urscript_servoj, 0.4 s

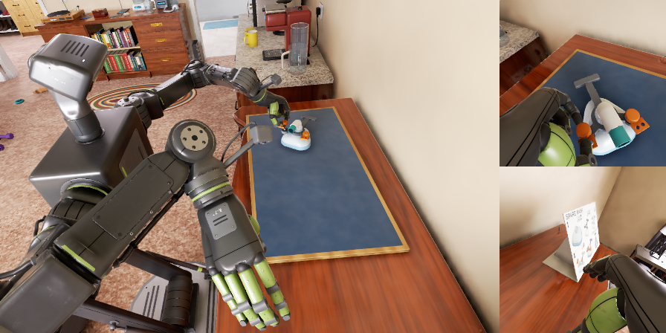R joints 149 59 -119 117 -107 115 -57, 424 -389 1217, 35 -14 -93, 14 -97 20, 96, tips 15 -12 123, 21 106 124, 4 106 125, -13 107 122, -28 104 102. L joints 90 57 -78 113 59 -91 115, 531 263 1048, 26 -33 -91, -59 -80 12, 12, tips 17 -28 107, 17 -65 108, 6 -44 66, -10 -42 59, -22 -40 53. Torso joints 411. Base. Camera 422 -602 1619, -2 75 -66, 100 -4 -9
servoj([2.6013, 1.0371, -2.0725, 2.0428, -1.8602, 2.0141, -1.0027]) # right
rq_move(0) # right
set_thumb([0.015, -0.012, 0.123]) # right
set_index([0.021, 0.106, 0.124]) # right
set_middle([0.004, 0.106, 0.125]) # right
set_ring([-0.013, 0.107, 0.122]) # right
set_little([-0.028, 0.104, 0.102]) # right
servoj([1.5739, 1.0026, -1.3617, 1.9638, 1.0240, -1.5925, 2.0010]) # left
rq_move(224) # left
set_thumb([0.017, -0.028, 0.107]) # left
set_index([0.017, -0.065, 0.108]) # left
set_middle([0.006, -0.044, 0.066]) # left
set_ring([-0.010, -0.042, 0.059]) # left
set_little([-0.022, -0.040, 0.053]) # left
set_torso([0.411])
set_base([0.000, 0.000, 0.0000])

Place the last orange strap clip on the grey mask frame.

servoj([1.5408, 1.0032, -1.3741, 1.9852, 0.9749, -1.5722, 2.0269]) # left
rq_move(255) # left
set_thumb([0.017, -0.030, 0.106]) # left
set_index([0.018, -0.060, 0.107]) # left
set_middle([0.006, -0.044, 0.065]) # left
set_ring([-0.010, -0.042, 0.058]) # left
set_little([-0.021, -0.041, 0.053]) # left
set_base([0.000, 0.000, -0.0003])
